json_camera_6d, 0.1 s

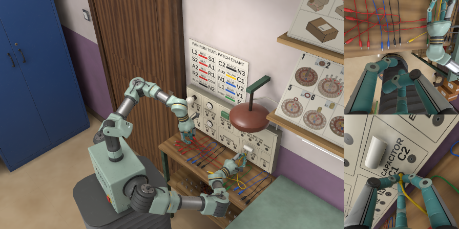R 411 248 1976, 73 -46 50, 6 78 62, 6, tips 0 -13 145, 9 4 146, -8 4 146. L 111 143 1913, 31 79 53, 88 -3 -47, 28, tips 0 -29 102, 16 -10 147, -17 -9 146. Base. Camera 1551, -7 -77 -63
{"right": {"position": [0.411, 0.248, 1.976], "rotation": [0.679, 0.425, -0.599, 0.063, 0.779, 0.624], "gripper": 0.006, "thumb": [0.000, -0.013, 0.145], "index": [0.009, 0.004, 0.146], "middle": [-0.008, 0.004, 0.146]}, "left": {"position": [0.111, 0.143, 1.913], "rotation": [0.350, -0.613, 0.708, 0.884, -0.033, -0.466], "gripper": 0.028, "thumb": [0.000, -0.029, 0.102], "index": [0.016, -0.010, 0.147], "middle": [-0.017, -0.009, 0.146]}, "base": [0.000, 0.000, 0.000]}

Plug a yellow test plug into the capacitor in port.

{"right": {"position": [0.410, 0.248, 1.975], "rotation": [0.679, 0.425, -0.599, 0.064, 0.778, 0.624], "gripper": 0.014, "thumb": [0.000, 0.006, 0.134], "index": [-0.013, -0.010, 0.129], "middle": [0.014, -0.010, 0.128]}, "left": {"position": [0.113, 0.147, 1.913], "rotation": [0.350, -0.613, 0.708, 0.884, -0.033, -0.466], "gripper": 0.028, "thumb": [0.000, -0.029, 0.102], "index": [0.016, -0.010, 0.147], "middle": [-0.017, -0.009, 0.146]}, "base": [0.000, 0.000, 0.000]}
